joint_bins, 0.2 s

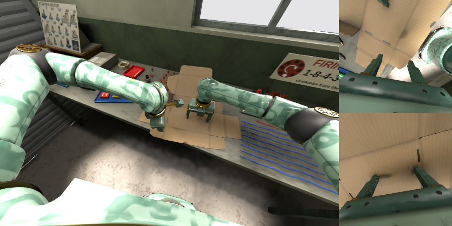R joints 82 15 -91 76 103 -97 93, 537 -55 15, 4 0 -100, -1 -100 0, 95. L joints 100 35 -107 124 94 -90 43, 427 115 82, 25 -1 -97, -94 -22 -24, 67. Torso joints 300. Base. Camera 153 15 510, 61 13 -78, 22 -98 0

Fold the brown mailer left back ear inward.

128 127 128 129 128 128 129 223 117 112 122 130 114 126 121 155 128 128 128 128
